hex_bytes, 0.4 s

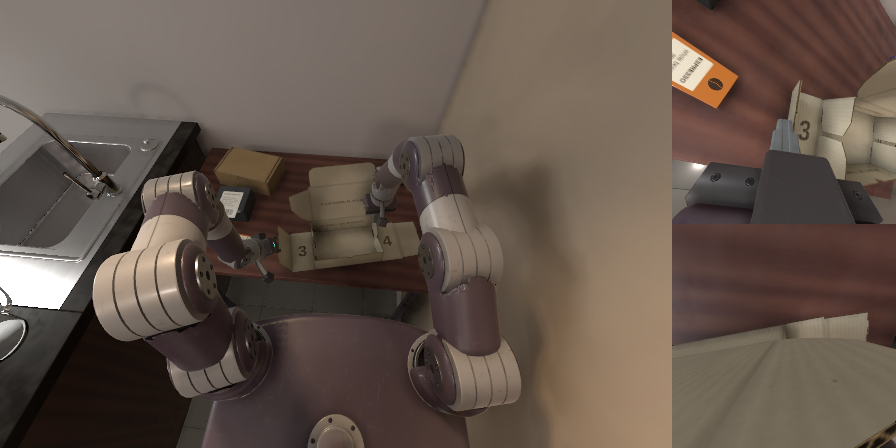R 138 758 519, -1 100 10, 99 0 13, 0. L -194 780 418, 26 81 53, 92 -37 12, 0. Base. Head 3 57. Camera 1622, 0 84 55, 100 0 0

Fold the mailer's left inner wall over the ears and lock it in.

7FF804800800800800FFF85399D7697357EC78C88D800800800800800
